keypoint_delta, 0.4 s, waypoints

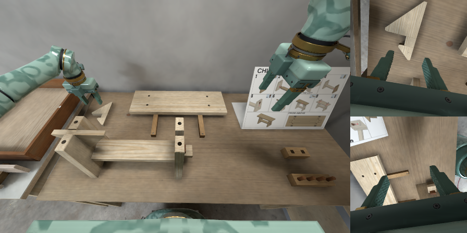R 273 254 274, 0 100 1, -1 1 -100, 78. L -392 440 433, -1 100 1, 100 1 2, 55. Base. Head 0 52. Camera 1329, 0 79 62, 100 0 0

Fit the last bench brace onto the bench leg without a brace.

R500500500 L504616503493500497507500500 B500500500
